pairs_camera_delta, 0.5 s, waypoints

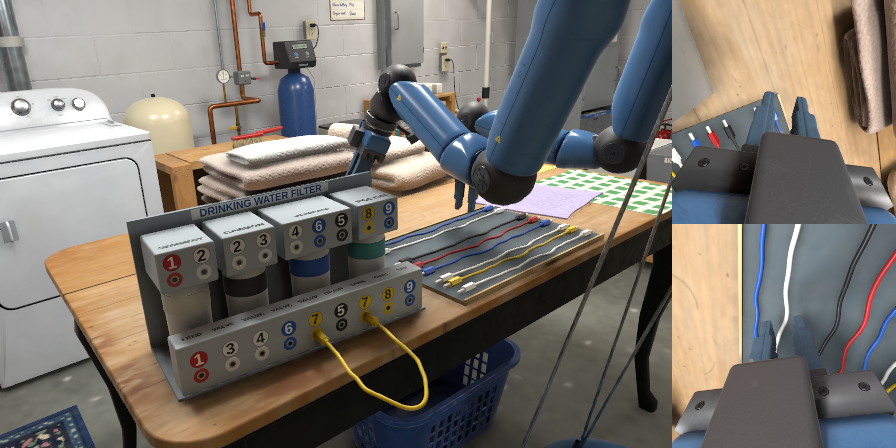R 326 -48 1336, 3 89 45, 83 23 -50, 22. L 37 -93 1139, -37 81 44, -15 -52 84, 22. Base. Camera 485, -5 -94 -33

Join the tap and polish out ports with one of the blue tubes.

R: position x=+85 y=-28 z=+113 rotation rx=-2.3 ry=+19.9 rz=+2.6 | L: position x=+49 y=+114 z=+86 rotation rx=-6.7 ry=-16.5 rz=-28.9 | base forward=+0 left=+0 turn_left=+0.0
